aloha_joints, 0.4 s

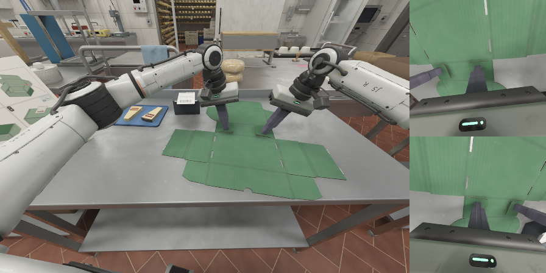R joints 90 26 -77 64 -86 87 -145, 606 -121 842, 10 28 -95, -8 96 28, 0. L joints 91 15 -78 63 90 -85 49, 598 30 842, 12 -27 -95, -1 96 -28, 0. Torso joints 194. Base. Head 13 41. Camera 150 18 1171, 73 16 -66, 22 -98 0
[1.589, 0.264, -1.353, 1.100, 1.578, -1.489, 0.863, 0.00, 1.579, 0.452, -1.341, 1.120, -1.500, 1.527, -2.533, 0.00, 0.194, 0.000, 0.000, 0.000, 0.219, 0.721]

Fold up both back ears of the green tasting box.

[1.717, 0.227, -1.351, 1.027, 1.632, -1.625, 0.861, 0.31, 1.703, 0.407, -1.336, 1.046, -1.479, 1.670, -2.535, 0.31, 0.195, 0.000, 0.000, 0.000, 0.219, 0.721]
